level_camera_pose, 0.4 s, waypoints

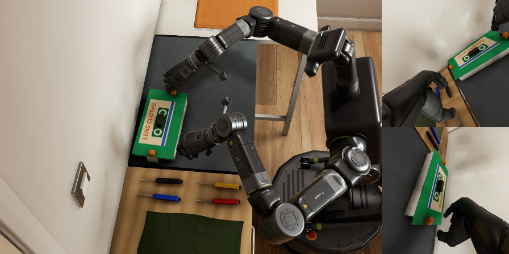R -116 1303 1044, -47 81 36, -61 0 -79, 21, tips 15 22 124, 16 72 125, 6 44 74, -10 40 66, -22 39 60. L -25 1262 731, 0 100 0, 99 0 -10, 56, tips 15 -11 124, 24 -82 125, 6 -82 125, -10 -40 66, -21 -39 60. Base. Camera 1399, -3 84 55, 100 4 0
R471826511453581536439500421021t500500500i500500500m500500500r500500500l500500500 L494815433500600500599500490056t500500500i500500500m500500500r500500500l500500500 B500500500

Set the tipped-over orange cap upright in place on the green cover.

R473827511423562517478500402022 L494815433500600500599500490055r500500499
